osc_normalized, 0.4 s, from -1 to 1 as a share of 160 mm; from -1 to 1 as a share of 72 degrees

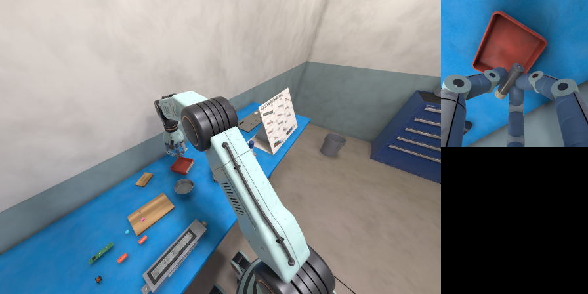R 573 -118 96, -1 1 -100, 93 38 -1, 9, tips 0 -18 147, 6 7 143, -7 7 144. Base. Camera 34 147 610, 52 -57 -64, -74 -67 0

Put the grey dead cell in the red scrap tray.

[0.006, -0.001, -0.015, 0.000, 0.000, 0.000, 1.00, 0.000, 0.000, 0.000, 0.000, 0.000, 0.000, 0.000, 0.000, 0.000, 0.000, 0.000, 0.000]
